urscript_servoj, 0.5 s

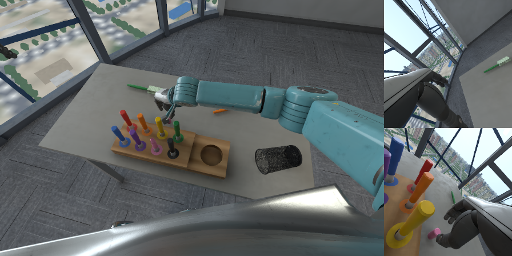R joints 62 17 -81 83 30 -53 45, 529 15 77, 4 2 -100, 85 52 5, 37, tips 15 21 124, 21 73 126, 4 73 126. L joints 44 56 -12 97 60 -76 4, 559 410 308, 14 -3 -99, -98 17 -14, 96, tips 15 12 123, 21 -106 124, 4 -106 125. Torso joints 327. Base. Head -10 60. Camera 127 -12 616, 50 -9 -86, -18 -98 0
servoj([1.0759, 0.2882, -1.4214, 1.4552, 0.5303, -0.9258, 0.7813]) # right
rq_move(156) # right
set_thumb([0.015, 0.021, 0.124]) # right
set_index([0.021, 0.073, 0.126]) # right
set_middle([0.004, 0.073, 0.126]) # right
servoj([0.7718, 0.9706, -0.2126, 1.6938, 1.0445, -1.3258, 0.0764]) # left
rq_move(0) # left
set_thumb([0.015, 0.012, 0.123]) # left
set_index([0.021, -0.106, 0.124]) # left
set_middle([0.004, -0.106, 0.125]) # left
set_torso([0.327])
set_base([0.000, 0.000, 0.0000])
set_head([-0.1806, 1.0396])

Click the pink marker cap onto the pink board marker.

servoj([1.0521, 0.2800, -1.4258, 1.4235, 0.5066, -0.8944, 0.7815]) # right
set_thumb([0.015, 0.021, 0.125]) # right
